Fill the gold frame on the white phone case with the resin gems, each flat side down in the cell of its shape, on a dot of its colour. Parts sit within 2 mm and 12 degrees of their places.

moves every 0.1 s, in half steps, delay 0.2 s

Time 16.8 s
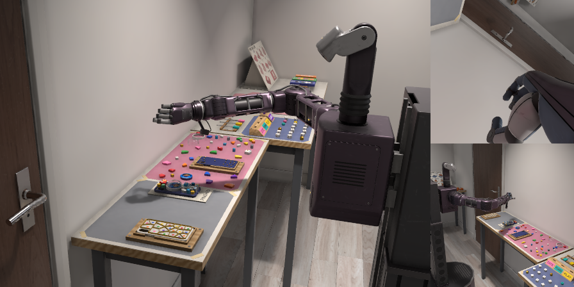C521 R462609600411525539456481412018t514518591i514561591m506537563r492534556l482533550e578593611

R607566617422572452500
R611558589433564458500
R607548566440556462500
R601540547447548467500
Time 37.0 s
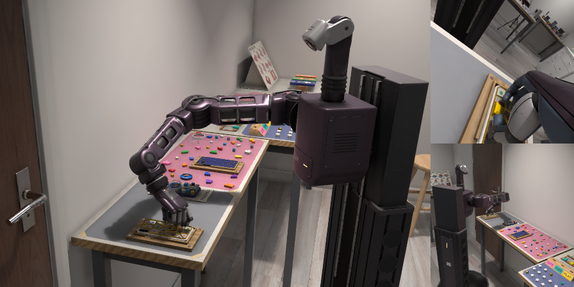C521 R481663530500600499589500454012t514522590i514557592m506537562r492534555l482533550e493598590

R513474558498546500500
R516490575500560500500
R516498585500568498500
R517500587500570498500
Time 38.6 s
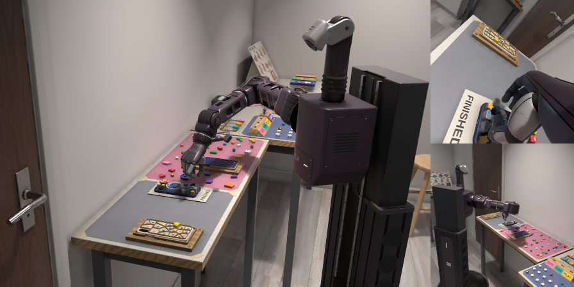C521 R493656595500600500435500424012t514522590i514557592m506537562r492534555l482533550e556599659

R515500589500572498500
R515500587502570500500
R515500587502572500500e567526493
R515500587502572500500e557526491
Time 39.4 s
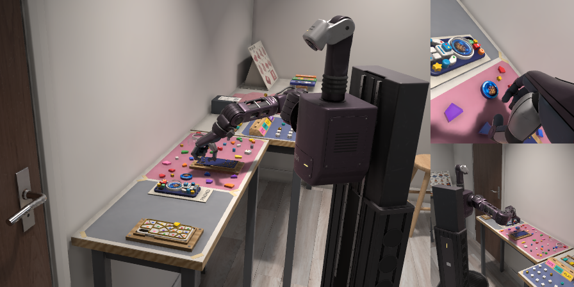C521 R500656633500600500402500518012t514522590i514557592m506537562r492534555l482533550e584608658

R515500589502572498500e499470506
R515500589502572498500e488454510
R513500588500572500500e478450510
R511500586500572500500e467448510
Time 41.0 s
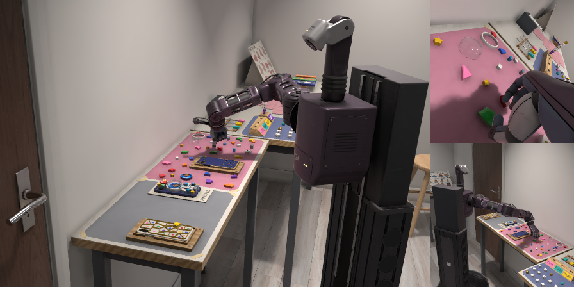C521 R509664689500600500516500599012t514522590i514557592m506537562r492534555l482533550e569594661

hold
hold
R497500495
hold
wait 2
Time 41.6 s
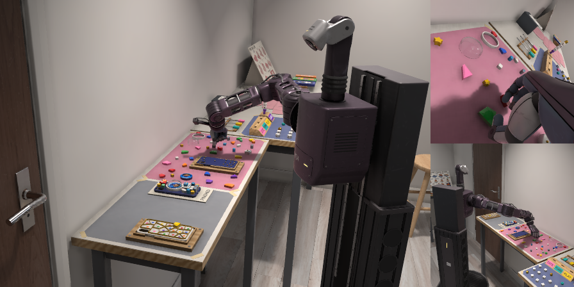C521 R509664688500600500516500599012t514522590i514557592m506537562r492534555l482533550e569594661

R499520496t500498500i500503500
R497540495e471498500
R497538495i500502500e471498500
R498522498e482500500
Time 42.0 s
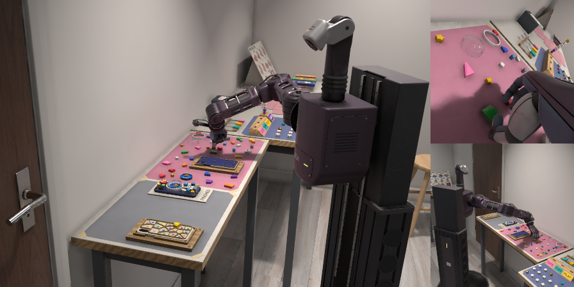C521 R509668688500600500516500599015t514520590i514559592m506537562r492534555l482533550e566594661

R501510496
hold
hold
hold
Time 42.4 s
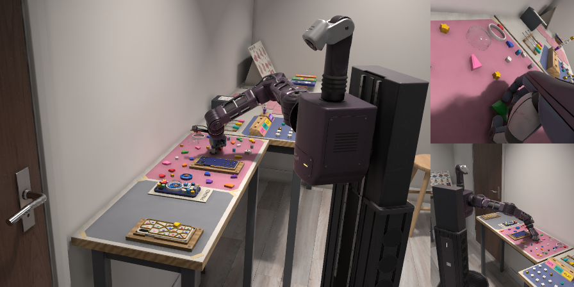C521 R509672688500600500516500599015t514520590i514559592m506537562r492534555l482533550e564594660

Rt501505500i501495500
hold
Ri500495500
Ri500495500
Rt500498500i500499500
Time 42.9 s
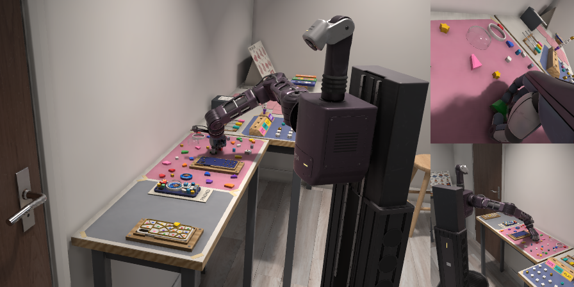C521 R509671688500600500516500599009t515524590i515555592m506537562r492534555l482533550e564594660

Ri500499499m500500499r500500499l500500499
Rt499500500i500498499m500500498
Rt500501500
Rr500500499l500500499
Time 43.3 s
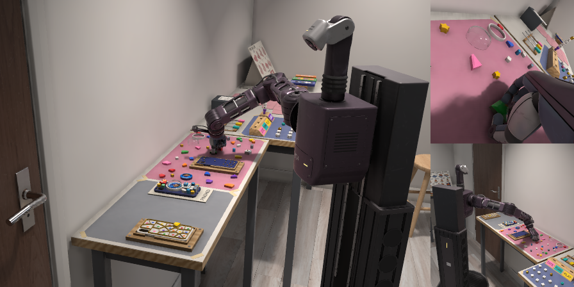C521 R509671688500600500516500599010t514522590i515553591m506537561r492534555l482533549e564594660

hold
hold
R498480498
R497458493500498500500m500500499
R493440474500488500500
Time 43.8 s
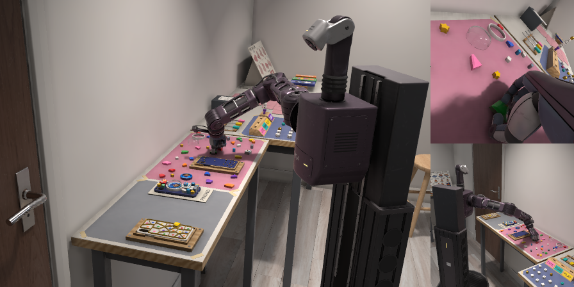C521 R509671688500600500516500599009t515523591i515553592m506537560r492534554l482533549e565594660

R488432449502476500500
R480446416502460500500e511450496
R473468393500446500500e483424493
R468486373498436498500e471438492
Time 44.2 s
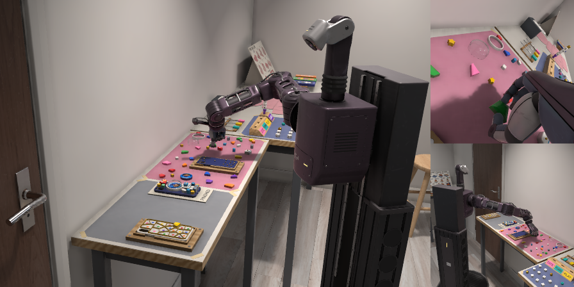C521 R507660683500600500508500600009t515523591i515553592m506537560r492534554l482533549e570592661

R467496369498436500500e469472494
R467500371498436500500e472502498
R467502371498436500500
R465500371500434502500
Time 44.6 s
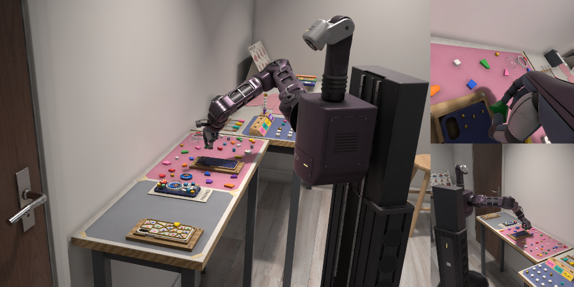C521 R500656656500600501461499592009t515523591i515553592m506537560r492534554l482533549e564581659

R467500371500436502500
R469500371498436500500
R469500371498436500500
R467500371500434500500
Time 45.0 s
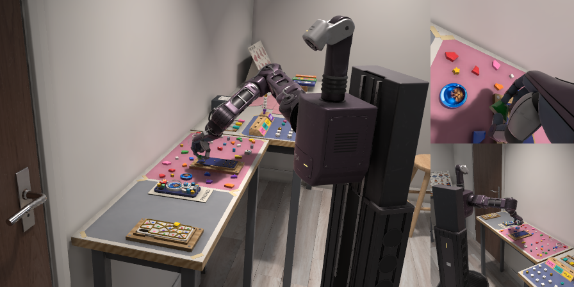C521 R494656629500600501424499565009t515523591i515553592m506537560r492534554l482533549e555589659

R467500371500434500500
R467500371498436500500
R468500373498436500500e429546465
R469500371498436502500e427544457
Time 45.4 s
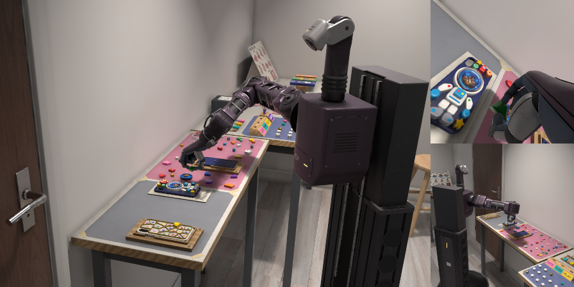C521 R487656602500600501403500523009t515523591i515553592m506537560r492534554l482533549e541601654

R469498371500436502500
R468500373500436500500
R468500373498436500500
R468500373498436500500
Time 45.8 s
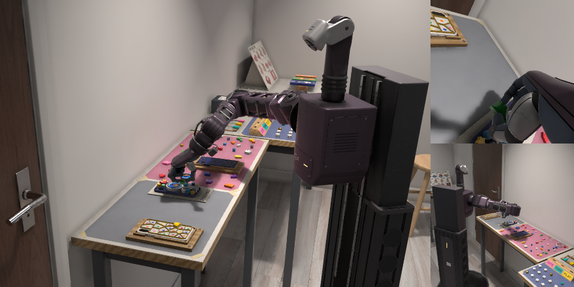C521 R481656579500600500402500482009t515523591i515553592m506537560r492534554l482533549e528608647

R468500373500436502500
R470500374500436502500
R471502378498440500500
R475514401498450500500
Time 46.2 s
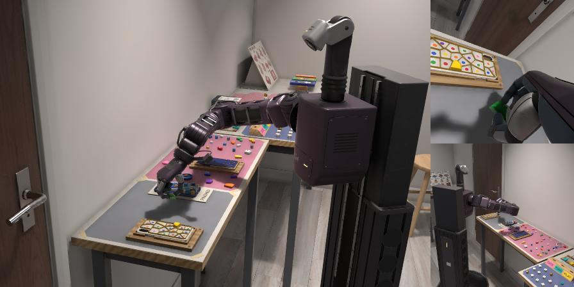C521 R473657549500600501424500435009t515523591i515553592m506537560r492534554l482533549e510616626

R482528427500462500500
R490532459500478502500
R497528483
R501516496498498500500
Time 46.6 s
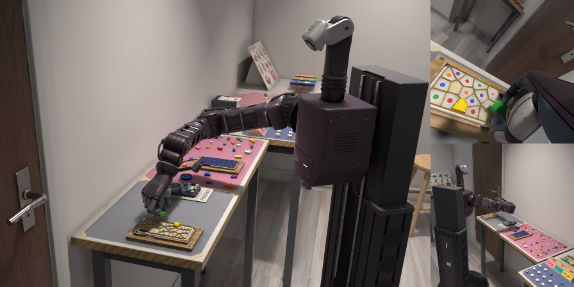C521 R468660530500600500450500413009t515523591i515553592m506537560r492534554l482533549e503619612

hold
hold
R502500498
hold
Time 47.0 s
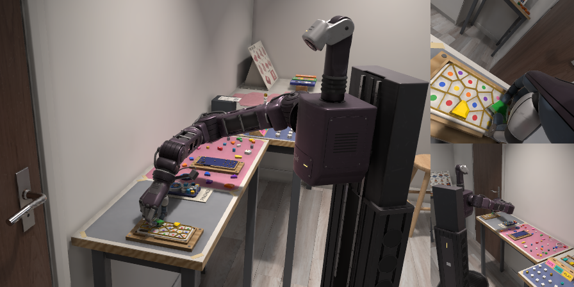C521 R468663529500600500452500412009t515523591i515553592m506537560r492534554l482533549e503620612

hold
hold
R504498501
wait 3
R502504498
